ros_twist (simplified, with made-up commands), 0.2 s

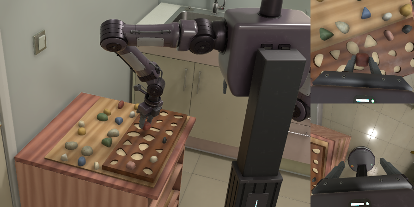R 373 -44 983, 0 0 -100, 0 -100 0, 110. L 256 387 887, 18 16 -97, 66 -75 0, 40. Base. Camera -1308 551 1915, 85 -11 -51, -10 -99 5

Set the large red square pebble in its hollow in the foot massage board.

right_twist: {linear: {x: 0.000, y: 0.000, z: 0.000}, angular: {x: 0.00, y: 0.00, z: 0.00}}
right_gripper: {position: 0.110}
left_twist: {linear: {x: -0.106, y: -0.054, z: -0.020}, angular: {x: -0.02, y: -0.01, z: 0.02}}
left_gripper: {position: 0.035}
cmd_vel: {linear: {x: 0.000, y: 0.000}, angular: {z: 0.00}}
